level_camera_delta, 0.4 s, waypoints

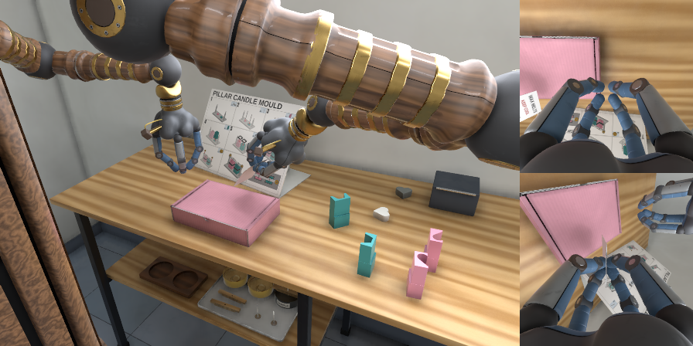R -22 445 896, -55 69 48, 14 -49 86, 3, tips 0 -11 178, 11 0 178, 0 11 179, -11 0 179. L -253 483 980, 1 100 2, -96 1 -27, 18, tips 0 19 179, 18 0 179, 0 -19 179, -19 0 179. Base. Camera 1425, -2 47 88, 100 4 0

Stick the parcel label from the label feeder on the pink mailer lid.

R416506508510477508497t500505497i491500495m500493497r508498495 L500500500500500500499t500500500i500500500m500500500r500500500 B500500500
